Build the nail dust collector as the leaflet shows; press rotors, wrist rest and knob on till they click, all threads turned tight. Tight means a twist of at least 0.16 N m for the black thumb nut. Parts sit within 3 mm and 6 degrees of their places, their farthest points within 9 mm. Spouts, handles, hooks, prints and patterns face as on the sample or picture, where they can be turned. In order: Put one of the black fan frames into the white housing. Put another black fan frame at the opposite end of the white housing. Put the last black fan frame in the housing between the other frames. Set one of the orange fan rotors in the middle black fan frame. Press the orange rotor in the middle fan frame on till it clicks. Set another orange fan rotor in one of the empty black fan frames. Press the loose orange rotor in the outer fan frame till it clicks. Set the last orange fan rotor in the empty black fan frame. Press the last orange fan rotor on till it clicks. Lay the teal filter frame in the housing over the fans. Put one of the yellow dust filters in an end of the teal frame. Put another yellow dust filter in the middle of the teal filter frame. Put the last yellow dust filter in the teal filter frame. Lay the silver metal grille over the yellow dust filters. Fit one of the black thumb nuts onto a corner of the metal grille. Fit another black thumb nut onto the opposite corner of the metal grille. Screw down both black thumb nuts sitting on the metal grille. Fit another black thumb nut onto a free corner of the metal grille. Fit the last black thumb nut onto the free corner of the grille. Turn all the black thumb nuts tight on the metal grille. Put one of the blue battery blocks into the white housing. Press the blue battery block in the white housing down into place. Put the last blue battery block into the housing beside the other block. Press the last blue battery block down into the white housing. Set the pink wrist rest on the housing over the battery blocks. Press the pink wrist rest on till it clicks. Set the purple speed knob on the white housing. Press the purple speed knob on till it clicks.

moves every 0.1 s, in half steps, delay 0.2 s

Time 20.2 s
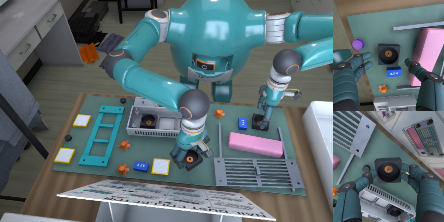C550 R511659341501600498412500452049t500467645i512533646m488533646e457614392 L580667381499600500472500404073t500546646i512456647m488456647e652596398

R495496607501552499500e443488530
R495508607501552499500e451492529
R497512603503550500500
R498526586503540500500
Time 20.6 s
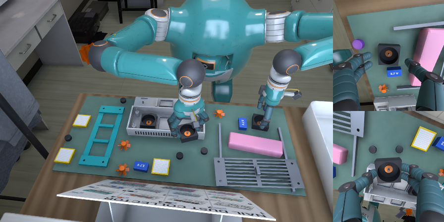C550 R510658364501600498401501488049t500467645i512533646m488533646e444611398 L580667381499600500472500404073t500546646i512456647m488456647e652596398

R499540564503530500500
R500542535503516500500
R499532514
R500516503500500500500
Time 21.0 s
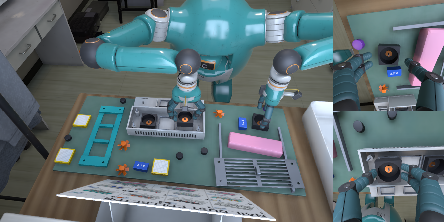C550 R510665378501600499401501511049t500467645i512533646m488533646e439613401 L580667381499600500472500404073t500546646i512456647m488456647e652596398

R500506500
hold
hold
R503504500
R503510500501500499500
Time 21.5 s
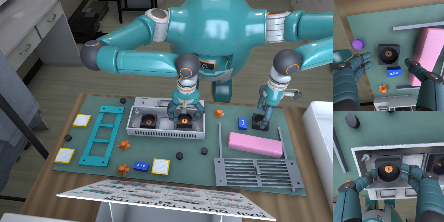C550 R510667379500600499401501511049t500467645i512533646m488533646e439614401 L580667381499600500472499404073t500546646i512456647m488456647e652596398

R503514500
R500516500
R500516500
R500514500
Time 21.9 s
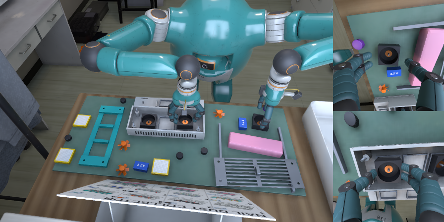C550 R511669379501600500401501511049t500467645i512533646m488533646e439616401 L580667381499600500472499404073t500546646i512456647m488456647e652596398

R500510500
hold
hold
Rt500525493i500480495m500480495 L500506500501500499500t500496500i500504500m500504500
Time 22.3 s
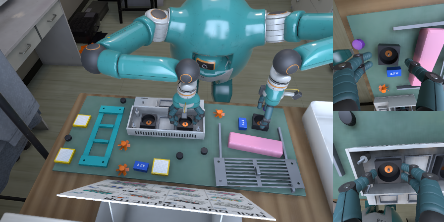C550 R510672379501600500401501511049t500467645i512533646m488533646e439617401 L580667381499600500472499404073t500546646i512456647m488456647e652596398

R500502500t500509498i500493499m500493499 L501514499503500497500t500495500i500505500m500505500
Rt500499500i500501500m500501500 L501524499503500497500
Rt500498500i500502500m500502500 L500528497504500499500t500495500i500505500m500505500
Rt500497500i500503500m500503500 L500524500t500495500i500505500m500505500
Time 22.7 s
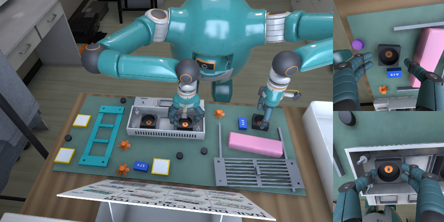C550 R510672379501600500401501511050t500466645i512534646m488534646e439617401 L580669381501600501472501404066t500542646i512459647m488459647e651597396

R500500500t500497500i500504500m500504500 L500516500503500500500t500495500i500505500m500505500
R500498500t500497500 L500508500501500499500t500495500i500505500m500505500
R500494500i500502500m500502500 Lt500495500i500505500m500505500
R499484499 Lt500499500i500505500m500505500
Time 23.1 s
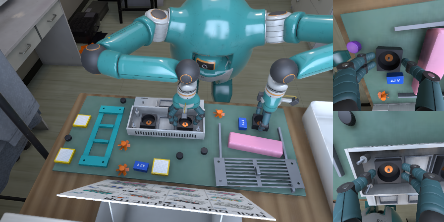C550 R510672379501600500401501511057t500463645i512537646m488537646e439617401 L580674381501600504472504404056t500537646i512464647m488464647e650598395

R494472497 Lt500494499i500505499m500505499
R478460482 Lt500481495i500514497m500514497
R459454464500502500500 Lt500469490i500522494m500522494
R441464451 Lt500467488i500524493m500524493
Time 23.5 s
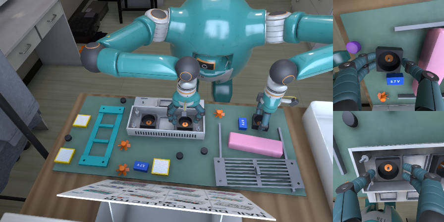C550 R509667378501600500401501511060t500461645i512538646m488538646e438614402 L580674381502600504472504404052t500536646i512467647m488467647e650598395

R429480440500502500500e472488526 Lt500466488i500526493m500526493
R424492437500504500500 Lt500467488
R424494437
R424494437500502500500
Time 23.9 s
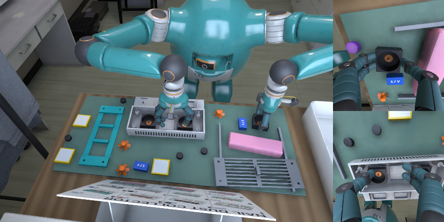C550 R496661366501600500401501513060t500461645i512538646m488538646e432612407 L580674381502600504472504404049t500533645i512467646m488467646e650599395

R424494437500504500500
R424496434
R425496436499502501500
R425500436499502501500
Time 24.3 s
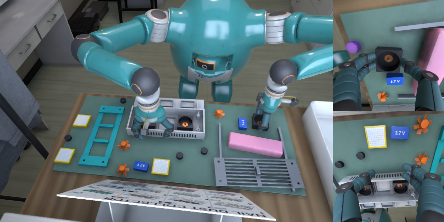C550 R478659352502600500401502515060t500461645i512538646m488538646e430613408 L580674381502600503472504404049t500533645i512467646m488467646e650599395

R428506439499504501500
R439520448
R454532461
R475534479
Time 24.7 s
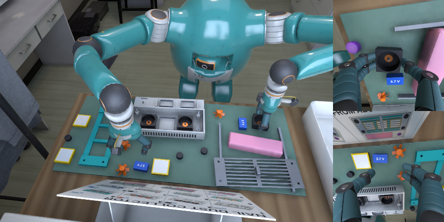C550 R462660339501600500402501518060t500461645i512538646m488538646e433615406 L580674381502600504472504404049t500533645i512467646m488467646e650599395

R492526494
R499516499
hold
hold
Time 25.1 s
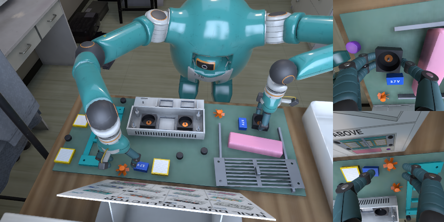C550 R457667335501600500402501518060t500461645i512538646m488538646e433618405 L580674381502600504472504404049t500533645i512467646m488467646e650599395

hold
hold
Rt500504500i500496500m500496500 L500484500
Rt500512500i500488500m500488500 L500464500
Ri500488500m500488500 L494440500
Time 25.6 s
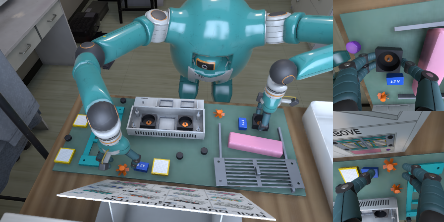C550 R457667335501600499402501518060t500461645i512538646m488538646e433618405 L580673381502600504472504404049t500533645i512467646m488467646e650598395

Rt500511500i500488500m500488500 L484424501e491466508
Rt500511500i500488500m500488500 L452434501501498501500e462462488
Rt500507499i500495499m500495499 L419456501501496501500e429466467
Rt500501500i500498500m500498500 L402478503500494500500
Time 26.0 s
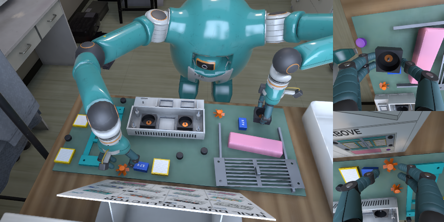C550 R457666335501600499402501518034t500474645i512525647m488525647e433617405 L577660381501600503472503404049t500533645i512467646m488467646e647592395

R500500500t500503499i500497499m500496499 L397492502500492500500
Rt500515495i500487496m500487496 L395500504500492500500
Rt500502500i500498500m500498500 L397502502500494500500
Rt500511496i500491497m500491497 L397500502500494500500e399490479
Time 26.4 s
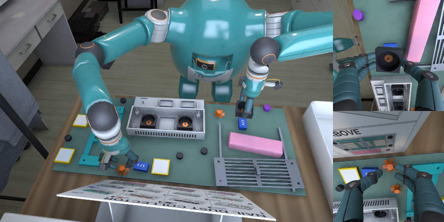C550 R457667335501600499402501518022t500480644i512520646m488519646e433617405 L556656381501600504477504403049t500533645i512467646m488467646e626588386

Rt500494503i500504502m500504502 L397500502499494501500e399490487
L397500502499494501500e400496491
L397500502500494503500e402502497
L397500502500494503500
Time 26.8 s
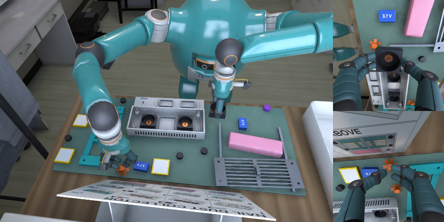C550 R457667335501600499402501518011t500486643i512514645m488514645e433617405 L533656382501600504482504402049t500533645i512467646m488467646e603586382

L397500502500492500500
L398506501500492500500
L402516503499494501500
L422532501
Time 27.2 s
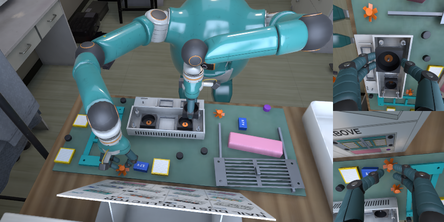C550 R457667335501600499402501518019t500482645i512517646m488517646e433617405 L509656382501600505487505401049t500533645i512467646m488467646e580589384

L443544500499498501500
L472544499
L492532500
L500518500
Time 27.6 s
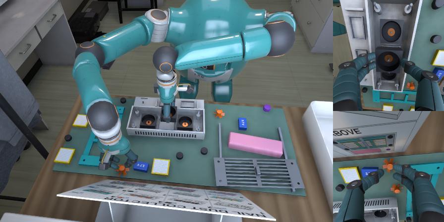C550 R457667335501600499402501518019t500482645i512518646m488517646e433617405 L494663383501600504490505401049t500533645i512467646m488467646e567596386

hold
hold
hold
L500504500
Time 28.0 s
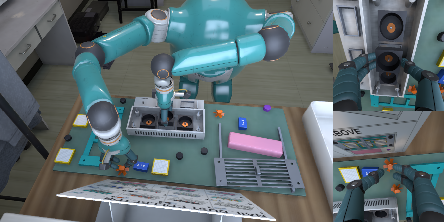C550 R457667335501600499402501518019t500482645i512518646m488517646e433617405 L494667382501600504490504401049t500533645i512467646m488467646e567597385

L500508497
L500512497
L500514500
L501514501
L500512500
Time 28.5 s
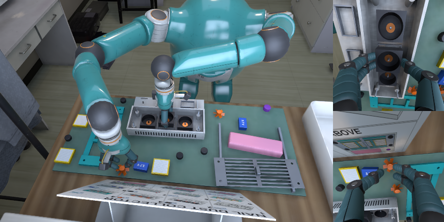C550 R457667335501600499402501518019t500482645i512518646m488517646e433617405 L494669382500600504490504401049t500533645i512467646m488467646e567598385

L500508500
L500502500
hold
hold
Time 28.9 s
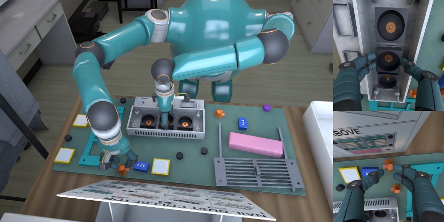C550 R457667335501600499402501518019t500482645i512518646m488517646e433617405 L494671382501600504490504401049t500533645i512467646m488467646e567599385

Lt500483496i500514497m500514497
L500498500t500501500i500501500m500501500
Lt500501500i500499500m500499500
L500498500t500502500i500497500m500497500
Lt500502500i500496500m500496500
Lt500504500i500495500m500495500
L500498500t500504500i500495500m500495500
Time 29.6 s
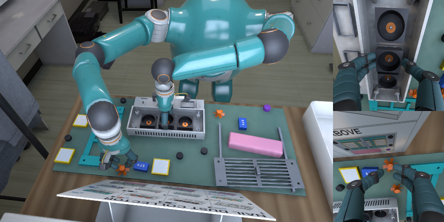C550 R457667335501600499402501518019t500482645i512518646m488517646e433617405 L494670382500600504490504401055t500536645i512465647m488465647e567598385

Li500495500m500495500
L500496500
L500490500t500503500i500496500m500495500
L500484500i500496500
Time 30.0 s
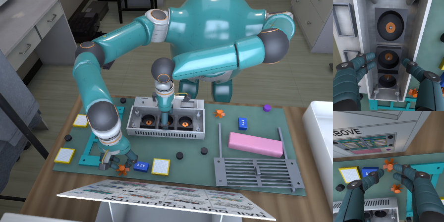C550 R457667335501600499402501518019t500482645i512518646m488517646e433617405 L494670382500600504490504401059t500538645i512462646m488462646e567598385

L500480500i500499500m500499500
L500486500t500500501i500501500m500502500
Li500502500
Lt500499500
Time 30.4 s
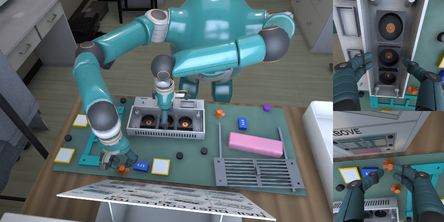C550 R457667335501600499402501518019t500482645i512518646m488517646e433617405 L494666382500600504490504401065t500541645i512459647m488458647e567597385

hold
L501498501t500496500i500504500m500504500
R499506501500502500500 L510492502t500488500i500512500m500512500
R496512501 L524484505499498501500t500488500i500512500m500512500
R496518501500502500500 L548482511499496501500t500488500i500512500m500512500
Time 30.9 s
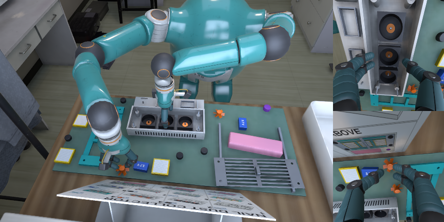C550 R457667335501600499402501518019t500482645i512518646m488517646e433618405 L495666382500600504490504401055t500536646i512464647m488464647e568596385

R499520501 L571482516499494499500t500496499i500503499m500503499
R500520500 L588486519499494499500t500486496i500511498m500511498e582462492
R500518500 L595488521500492500500t500497500i500502500m500502500e591462496
R500518500 L597490523500492500500t500488497i500510498m500510498
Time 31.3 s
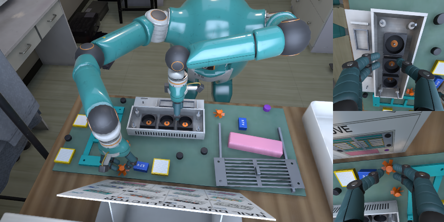C550 R456671335501600499402501519019t500482645i512518646m488517646e432620405 L509662385500600502493502400033t500524645i512475646m488475646e582589383

R500516500 L598492521499492499500t500503502i500499501m500499501
L598496521499492499500t500504501
R501504501 L595502521500492500500t500507502
Ri500501501m500501501 L578518518501494499500
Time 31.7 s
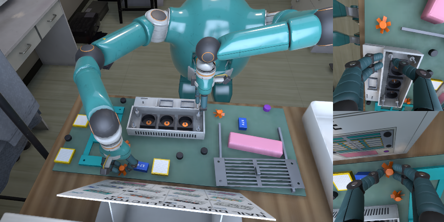C550 R456674335501600499402501519018t500482645i512517646m488517646e432620406 L531660390499600501500501400025t500521645i512479646m488479646e603583384

R500504500 L559530514500496497500
Rm500501501 L531532507499498499500
L510526502
Ri500501501 L503516500
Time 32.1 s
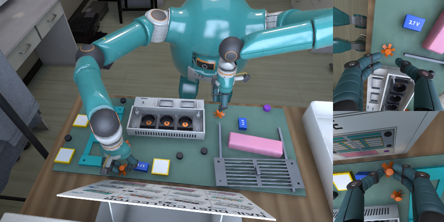C550 R456674335501600499402501519019t500482645i512518646m488517646e432620406 L544665394499600500503500400030t500524645i512477646m488477646e615585385

Rm500502501
hold
hold
Rt500504500i500495500m500495500
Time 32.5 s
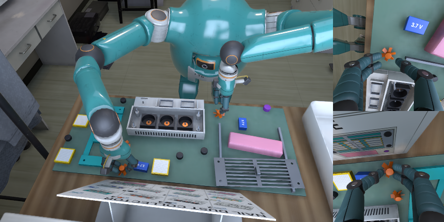C550 R456674335501600499402501519019t500482645i512518647m488517647e432620406 L544667394500600500503500400030t500524645i512477646m488477646e615585384

hold
Rt500504500i500495500m500495500
Rt500499500i500495500m500494500 L499500499
Rt500499500i500495500
Ri500495500m500494500
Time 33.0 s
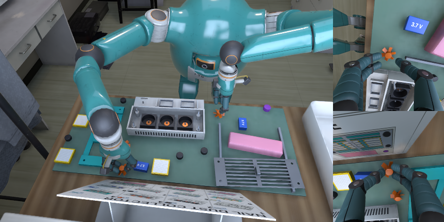C550 R456674335500600499402500519012t500484645i512512647m488514647e432620406 L544667394500600500503500400030t500524645i512477646m488477646e615585384

Ri500494499m500493499
Ri500499499m500493499
Rm500493499
Rt500503499i500497499m500498499
Rt500510496i500491497m500493497
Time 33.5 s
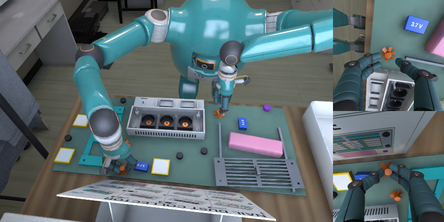C550 R456674335500600499402500519011t500483646i512510647m488511647e432620406 L544667394500600500503500400030t500524645i512477646m488477646e615585384

Rt500515494i500487495m500489495
Rt500516493i500487494m500486494
Ri500488495m500488495
Ri500489495
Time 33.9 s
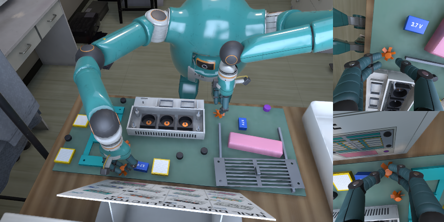C550 R456674335501600499402501519007t500485645i512507646m488510646e432621405 L544667394500600500503500400030t500524645i512477646m488477646e615585384

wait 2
R503490503
R507474510500502500500
R520458525
R535454544500504500500
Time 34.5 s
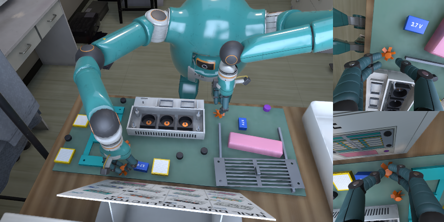C550 R457673336501600499402501519007t500485645i512507646m488510646e432619406 L544667393500600500503500400030t500524645i512477646m488477646e615585384

R548462562500506500500
R558474572500508500500e477476529
R560480575500508500500
R562482576500508500500
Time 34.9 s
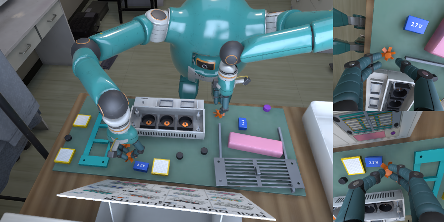C550 R466664346501600499403501523007t500485645i512507646m488510646e427615411 L544667393500600500503500400030t500524645i512477646m488477646e615585384

R562484576501508499500
R560484575501508499500
R560486575501508499500
R559492573501508499500
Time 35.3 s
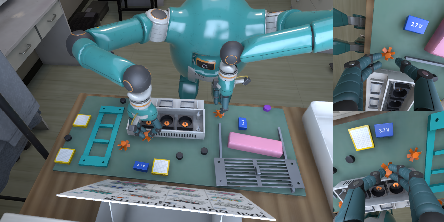C550 R479660363501600498404501529007t500485645i512507646m488510646e425612414 L544667393500600500503500400030t500524645i512477646m488477646e615585384

R550510563501506499500
R538526547500504500500
R521530526
R508526509501502499500e501502499
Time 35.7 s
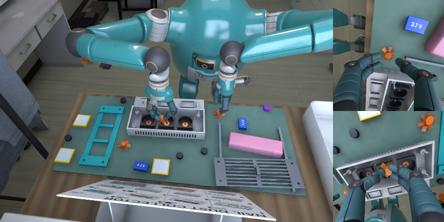C550 R491661378501600498406501534007t500485645i512507646m488510646e426611413 L544667394500600500503500400030t500524645i512477646m488477646e615585384

R500516500 Le498494504
hold
R500500500
hold
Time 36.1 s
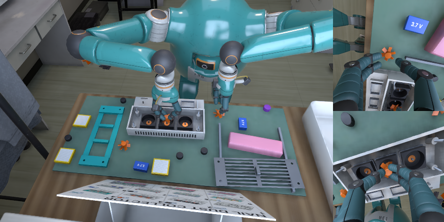C550 R493665380501600499406501535007t500485645i512507646m488510646e426612413 L544667394500600500503500400030t500524645i512477646m488477646e614585385

hold
R500504500
R500510500501500501500
R500512500
R500510500
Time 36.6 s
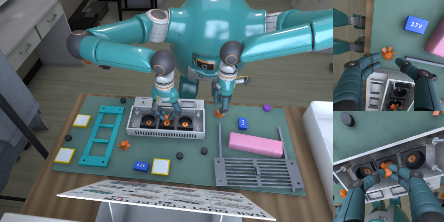C550 R493666380501600499406501535007t500485645i512507646m488510646e426612413 L544667394500600500503500400030t500524645i512477646m488477646e614585385

R499512501
R499514501
R500512500
R500510500
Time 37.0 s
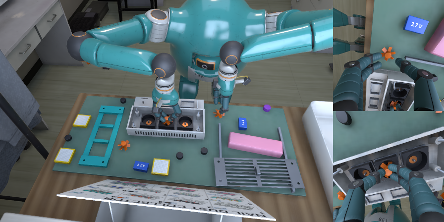C550 R493669381501600499406501535007t500485645i512507646m488510646e426614413 L544667394500600500503500400030t500524645i512477646m488477646e614585385

hold
hold
hold
Rt500508497i500495498m500494498
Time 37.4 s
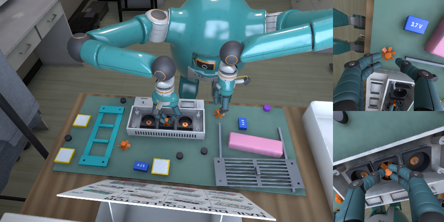C550 R493670381500600499406501535007t500485645i512507646m488510646e426614413 L544667394500600500503500400030t500524645i512477646m488477646e614585385

R500498500t500499500i500499500m500499500
Rt500498500i500501500m500501500
R500498500t500498500i500503500m500503500
R500498500t500497500i500504500m500504500
R500498500t500495500i500510500m500508500
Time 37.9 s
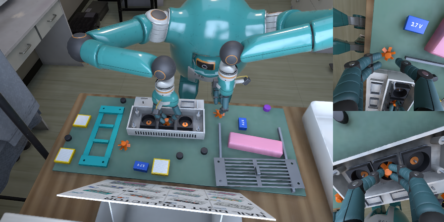C550 R493670381500600499406501535011t500482645i512508646m488511647e426614413 L544667393500600500503500400030t500524645i512477646m488477646e614585385

R500496500t500496500i500512500m500509500
R500494500t500496500i500509500m500508500
R500492500i500504500m500507500
R499492501
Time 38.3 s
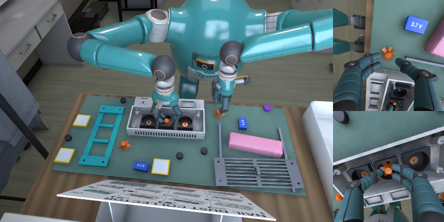C550 R493669381501600499406501535022t500479645i512518646m488518646e426614413 L544667393500600500503500400030t500524645i512477646m488477646e614585385

Rt500502500i500498500m500499500
R500498500t500509497i500494498m500492498
Rt500501500i500499500m500499500
Rt500506499i500495499m500496499
